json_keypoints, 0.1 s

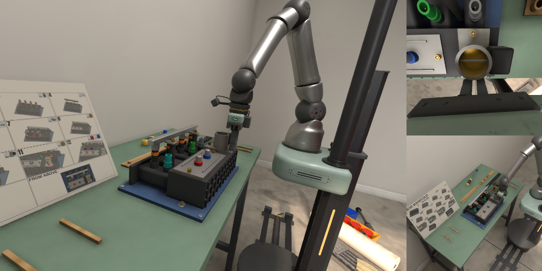R 280 294 105, 0 0 -100, 7 -100 0, 9. Base. Camera 136 960 311, 35 -90 -26, -91 -39 12
{"arm": {"points": [279.9, 294.3, 225.5, 278.8, 308.8, 105.5, 280.8, 279.9, 105.5]}, "base": [0.0, 0.0, 0.000]}

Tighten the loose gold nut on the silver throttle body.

{"arm": {"points": [280.1, 295.7, 225.5, 283.7, 305.1, 105.5, 276.4, 286.4, 105.5]}, "base": [0.1, 0.2, 0.000]}
